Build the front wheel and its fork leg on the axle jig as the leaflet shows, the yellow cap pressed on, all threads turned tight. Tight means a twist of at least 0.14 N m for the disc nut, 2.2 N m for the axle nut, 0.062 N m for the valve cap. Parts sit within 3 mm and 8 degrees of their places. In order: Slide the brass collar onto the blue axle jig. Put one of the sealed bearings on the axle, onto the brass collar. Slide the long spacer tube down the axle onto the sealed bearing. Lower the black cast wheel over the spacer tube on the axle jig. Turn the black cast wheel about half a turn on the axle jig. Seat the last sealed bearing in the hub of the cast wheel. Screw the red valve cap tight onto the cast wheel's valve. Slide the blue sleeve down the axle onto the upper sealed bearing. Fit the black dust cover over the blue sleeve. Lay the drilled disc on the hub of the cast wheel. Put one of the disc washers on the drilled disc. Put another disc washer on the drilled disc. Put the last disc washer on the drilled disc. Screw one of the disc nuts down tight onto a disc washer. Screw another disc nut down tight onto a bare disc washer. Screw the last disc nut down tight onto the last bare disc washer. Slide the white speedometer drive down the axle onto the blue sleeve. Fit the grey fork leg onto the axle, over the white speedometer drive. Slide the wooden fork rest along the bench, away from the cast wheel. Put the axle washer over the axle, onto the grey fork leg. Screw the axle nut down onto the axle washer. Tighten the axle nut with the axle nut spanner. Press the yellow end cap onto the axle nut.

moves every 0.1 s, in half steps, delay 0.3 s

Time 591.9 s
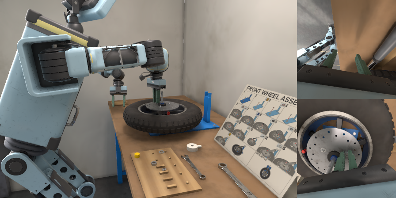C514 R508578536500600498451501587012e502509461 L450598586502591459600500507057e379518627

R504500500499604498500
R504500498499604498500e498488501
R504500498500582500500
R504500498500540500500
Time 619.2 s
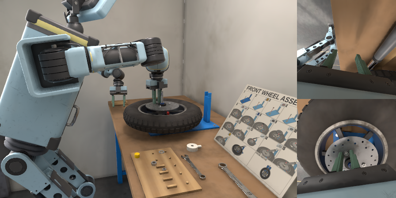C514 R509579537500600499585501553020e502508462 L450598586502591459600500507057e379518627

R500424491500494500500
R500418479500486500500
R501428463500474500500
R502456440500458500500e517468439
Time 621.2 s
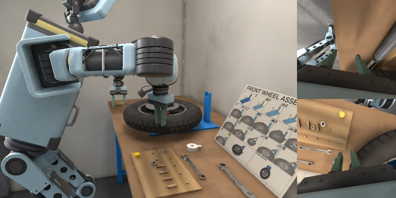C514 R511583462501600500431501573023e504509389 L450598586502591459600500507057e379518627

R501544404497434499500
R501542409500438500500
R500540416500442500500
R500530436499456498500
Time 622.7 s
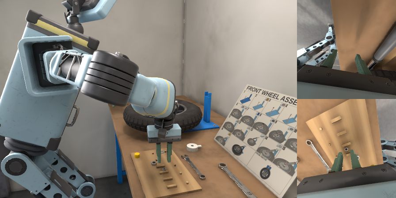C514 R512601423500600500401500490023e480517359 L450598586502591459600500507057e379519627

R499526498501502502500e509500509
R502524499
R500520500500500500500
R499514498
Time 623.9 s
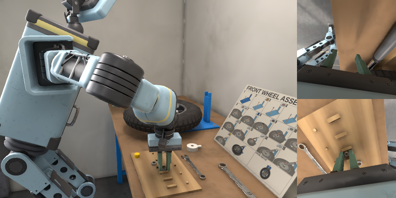C514 R512609423500600500400500491014e483519361 L450598586502591459600500507057e379518627

hold
R499488503500498500500
R500474509500494500500
R501462527500484500500
R501452549500470500500
R502452572498454501500
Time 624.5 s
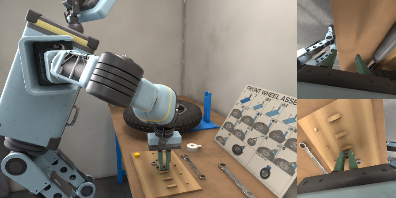C514 R512608424500600500401500489013e483519361 L450598586502591459600500507057e379518627

R504454588500444500500
R503456596500440500500e558474566
R502456594500440500500e556472575
R501458595500440500500e550474577
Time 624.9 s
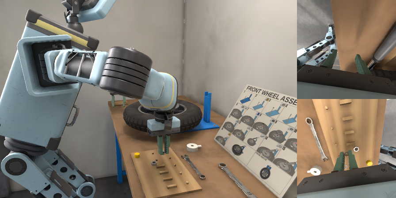C514 R512598436500600499407499463013e488516366 L450598586502591459600500507057e379518627

R502458594501440502500
R503456596501440502500
R503456596500442500500
R503460596502440499500
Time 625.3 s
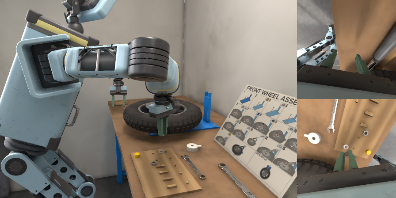C514 R512588457500600499434499425013e500510382 L450598586502591459600500507057e379518627

R502466597502438499500e523482590
R502472597502438499500e518482593
R504476600502436499500
R504480600500436500500
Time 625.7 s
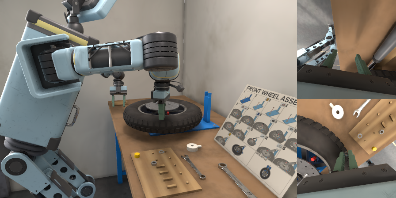C514 R513579478500600499475499403013e508506401 L450598586502591459600500507057e379518627

R502482601500436500500
R503480598502438499500
R502482589502442499500e491498582
R501488565502456499500
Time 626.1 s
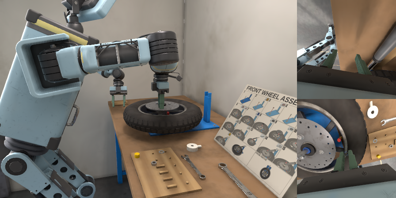C514 R513574500500600498523499403013e511504422 L450598586502591459600500507057e379518627

R502492542501472497500
R501496520502486499500
hold
hold
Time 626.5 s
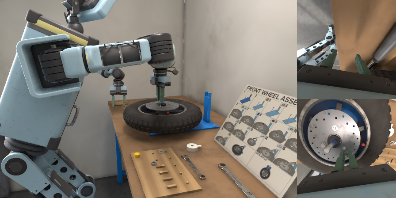C514 R513570517500600499558499419013e509505440 L450598586502591459600500507057e379518627

hold
hold
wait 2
R500504500
R500508500
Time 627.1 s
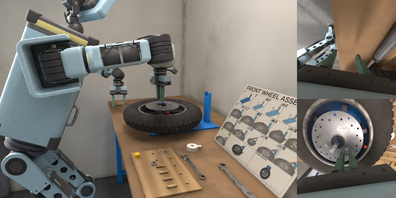C514 R513570519500600500561500421013e509505442 L450598586503591459600500507057e379518627

R500516500498500501500
R498522501
R498522501
R500518500
R500514500
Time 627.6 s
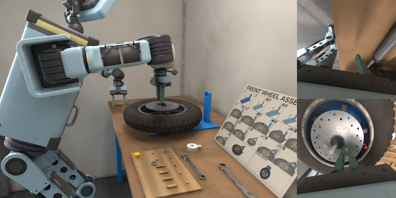C514 R513572519500600499561499421013e509506443 L450598586503591459600500507057e379518627

R500512500
R500508500
R500506500
hold
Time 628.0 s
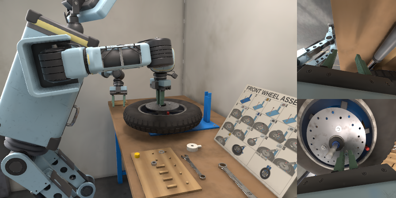C514 R513576519500600499561499421013e509509443 L450598586502591459600500507057e379518627

hold
R501502502500542500500e499494503
R501502502500586500500
R500502500500600500500e499492503
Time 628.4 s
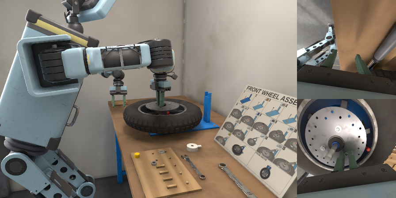C514 R513577519500600499561499421013e509509443 L450598586503591459600500507057e379518627

R500502500500602500500
R498502501500602500500e498492505
R501502502500602500500
R501502502501600502500e498490505
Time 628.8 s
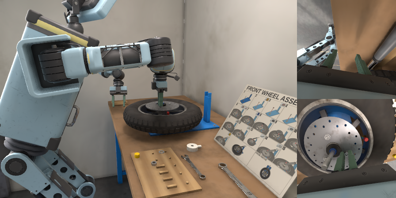C514 R513577519500600499505499400012e509508444 L450598586502591459600500507057e379518627

R501502502500602500500
R501502502500602500500
R502502504500600500500e497490504
R502502504500602500500
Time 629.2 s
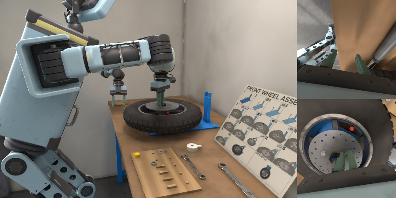C514 R513577519500600499434499425012e508506444 L450598586503591459600500507057e379518627

R504502503500602500500
R504502503500602500500e497488504
R504500503501602497500
R504500503501602497500
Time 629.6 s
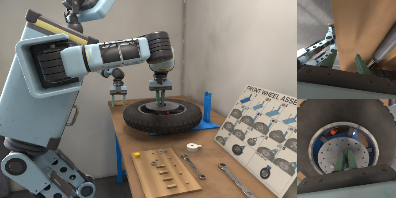C514 R513577519500600499400500493012e508504445 L450598586503591459600500507057e379518627

R503500501499602498500e496486505
R503500501500600500500
R504500500500600500500e496484505
R504500500499602498500
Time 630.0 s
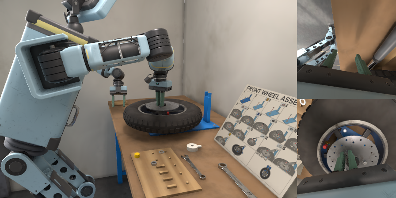C514 R513577519500600498424501565012e507502445 L450598586503591459600500507057e379518627

R503500501499602498500e495484507
R503500501499602498500
R502500499499594498500e494482510
R502500499499560498500
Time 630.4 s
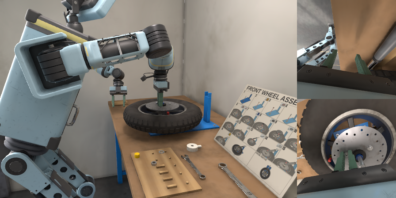C514 R513577519500600498491502600012e506498446 L450598586503591459600500507057e379518627

hold
hold
hold
R502500499500500500510
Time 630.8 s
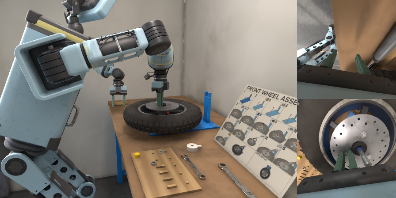C514 R513577519500600498545501589012e505495448 L450598586503591459600500507057e379519627

R502500499500500500508
hold
hold
R500498500500490500500
R500498500500476500500
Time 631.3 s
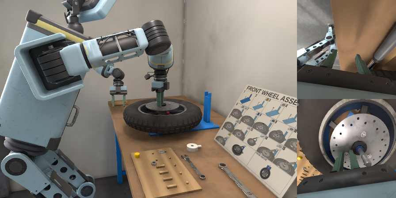C514 R513577519500600499545501589020e505495448 L450598586503591459600500507057e379518627

R500498500500454500500
R500498500500428500500e504510498
R500500500500410500500
R500500500500406500500e504514495
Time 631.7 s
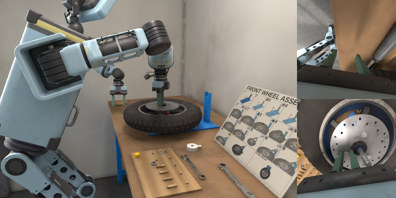C514 R513577519500600499537501593020e505496447 L450598586503591459600500507057e379518627

R500502500500406500500
R501500502500406500500e503510496
R500502500500404500500
R500498500500404500500
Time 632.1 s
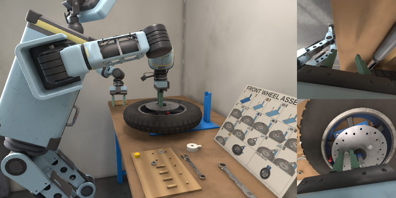C514 R513577519500600498475502597020e506499446 L450598586503591459600500507057e379518627

R500500500500406500500e503510496
R500502500500406500500
R500502500500418500500
R500504500500442500500e501506502
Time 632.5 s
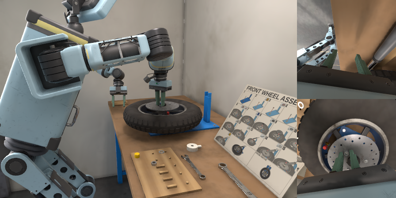C514 R513577519501600499417501556020e507502445 L450598586502591459600500507057e379518627

R500504500500466500500
hold
hold
hold
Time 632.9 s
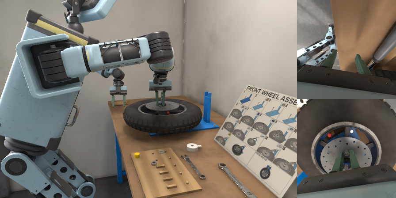C514 R513577519501600499400501500020e508504445 L450598586503591459600500507057e379518627

R500500500500500500480
hold
hold
hold
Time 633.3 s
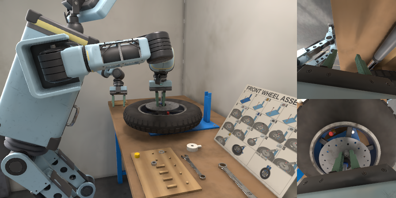C514 R513578519501600499400500494020e508504445 L450598586502591459600500507057e379518627

R501500502500524500500
R501500502500568500500
R501500502500598500500e497486506
R503500501500606500500
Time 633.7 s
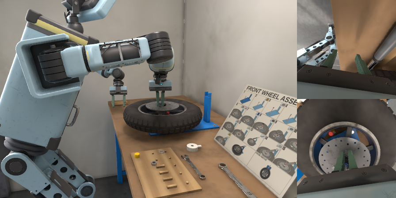C514 R513578519500600499400500496012e508504445 L450598586503591459600500507057e379518627

R503500501500606500500
R503500501500606500500e496484505
R501500502499606498500
R501500502499606498500e494482510
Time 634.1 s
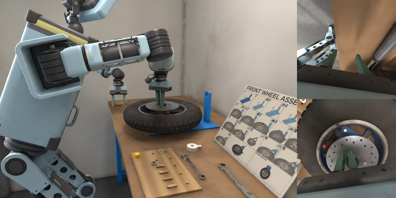C514 R513578519500600499422501563012e507502445 L450598586503591459600500507057e379518627

R503500501500606500500
R503500501500606500500e494482506
R501500502499606498500
R501500502499608498500
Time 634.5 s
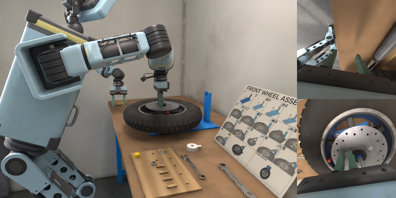C514 R513578519500600498492502600012e506499447 L450598586502591459600500507057e379518627

R501500502500584500500e496484505
R501500502500540500500
hold
hold
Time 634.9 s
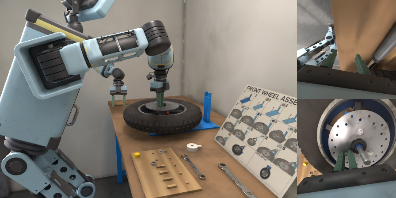C514 R513578519500600498565502576012e505496448 L450598586502591459600500507057e379518627

hold
R501500502500498500510
R501500502500498500508
R501500502
hold
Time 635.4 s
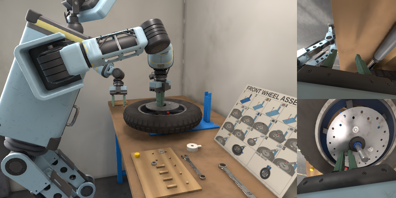C514 R513578519500600498573502569012e505494449 L450598586503591459600500507057e379518627

R499498503502490499500
R499494503502476499500
R499492503500450500500
R501496502500416500500e504510491
